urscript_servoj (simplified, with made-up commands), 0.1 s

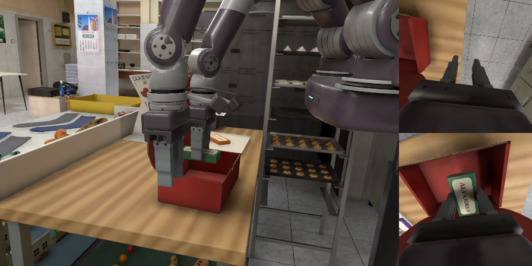R joints -38 42 28 80 -1 30 42, 402 77 112, 0 -1 -100, 6 100 -1, 49. L joints 18 36 21 103 -4 24 -18, 402 306 136, -6 1 -100, 6 100 0, 34. Torso joints 811. Base. Camera 237 790 347, 22 -94 -25, -97 -24 4
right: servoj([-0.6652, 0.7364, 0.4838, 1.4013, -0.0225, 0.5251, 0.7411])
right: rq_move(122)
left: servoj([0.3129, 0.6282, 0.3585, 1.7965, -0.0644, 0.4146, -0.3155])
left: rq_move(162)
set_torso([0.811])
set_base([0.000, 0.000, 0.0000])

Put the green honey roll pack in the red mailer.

right: servoj([-0.6952, 0.7784, 0.4647, 1.3520, -0.0110, 0.5446, 0.7611])
right: rq_move(149)
left: servoj([0.3120, 0.6278, 0.3586, 1.7970, -0.0637, 0.4150, -0.3152])
set_base([0.000, 0.000, -0.0001])
